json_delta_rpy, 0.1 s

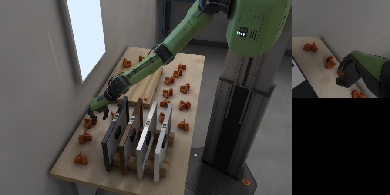R 479 -484 107, -6 -9 -99, 65 -76 3, 24, tips 15 27 124, 24 66 125, 7 66 125, -10 40 66. Base. Camera 1066 223 972, -62 -46 -64, -59 81 0

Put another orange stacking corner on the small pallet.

{"arm": {"position": {"x": 0.2, "y": -7.4, "z": 1.0}, "rotation": {"roll": 0.3, "pitch": -0.4, "yaw": -1.5}}}
